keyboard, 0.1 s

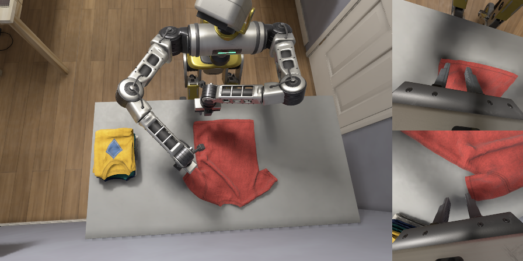R -15 1010 119, 0 100 0, 74 0 -67, 36. L 83 997 358, 0 100 0, 100 0 7, 36. Base. Camera 1902, 4 96 26, 100 -4 0

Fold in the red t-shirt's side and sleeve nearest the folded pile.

L> a1 w1
